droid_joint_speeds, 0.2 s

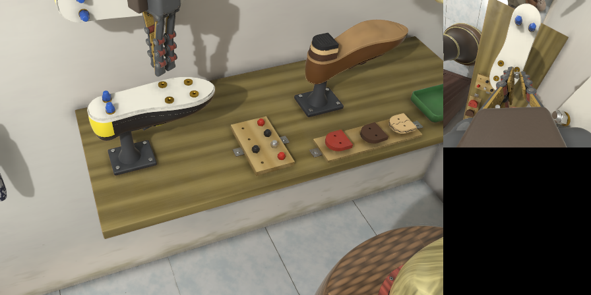R joints -12 24 25 74 0 57 -96, 675 143 227, 0 0 -100, 95 31 0, 14. Torso joints 245. Camera -60 391 787, 61 -32 -72, -45 -89 1

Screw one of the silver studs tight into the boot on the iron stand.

[0.00, 0.04, 0.04, 0.01, 0.00, -0.09, 0.00, 0.93, 0.000]
